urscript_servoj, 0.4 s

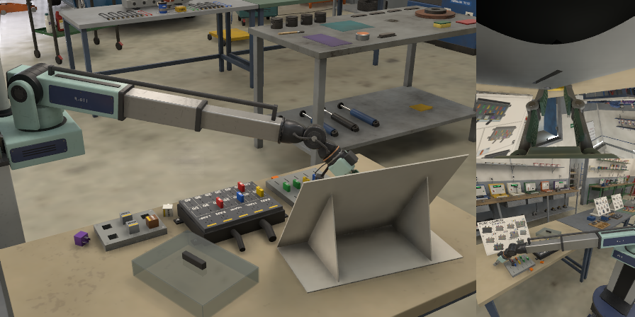R joints 41 82 224 224 -14 -36 -161, 829 -729 20, 45 -59 -67, 79 61 0, 28. Torso joints 601. Base. Camera -210 -1816 812, 44 79 -42, 87 -49 -2
servoj([0.7211, 1.4395, 0.224, 0.224, -0.2519, -0.6271, -2.8069])
rq_move(181)
set_torso([0.601])
set_base([0.000, 0.000, 0.0000])

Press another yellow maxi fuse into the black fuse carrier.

servoj([0.7505, 1.4812, 0.204, 0.204, -0.1346, -0.6705, -2.7416])
rq_move(255)
